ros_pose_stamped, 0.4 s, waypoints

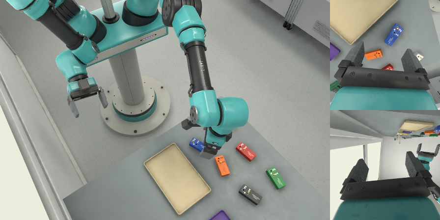R 531 -260 150, 94 -2 -35, -9 95 -28, 94. L 817 46 106, -8 -23 -97, -77 63 -9, 94. Camera 1085 -209 921, -47 20 -86, 45 89 -5
right_pose: {position: {x: 0.5306, y: -0.2602, z: 0.1502}, orientation: {x: -0.118, y: 0.813, z: -0.093, w: 0.563}}
right_gripper: {position: 0.0940}
left_pose: {position: {x: 0.8175, y: 0.0458, z: 0.1057}, orientation: {x: 0.419, y: -0.900, z: 0.087, w: 0.086}}
left_gripper: {position: 0.0940}

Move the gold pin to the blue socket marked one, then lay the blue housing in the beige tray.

right_pose: {position: {x: 0.5306, y: -0.2603, z: 0.1503}, orientation: {x: -0.118, y: 0.813, z: -0.093, w: 0.563}}
left_pose: {position: {x: 0.8116, y: 0.0519, z: 0.0778}, orientation: {x: 0.248, y: -0.963, z: 0.026, w: 0.101}}
